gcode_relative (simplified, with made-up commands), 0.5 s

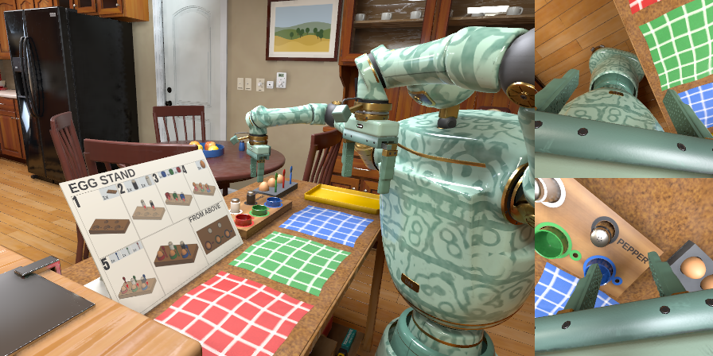R 357 -582 904, 1 0 -100, 0 -100 0, 61. L 348 13 1063, 0 0 -100, 0 -100 0, 110. Base. Camera 788 571 1252, -37 -89 -28, -93 37 4

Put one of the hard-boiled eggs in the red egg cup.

T1 G91 G1 X-50.6 Y-85.4 Z0.9 A0.0 B0.2 C-3.9 S57.9
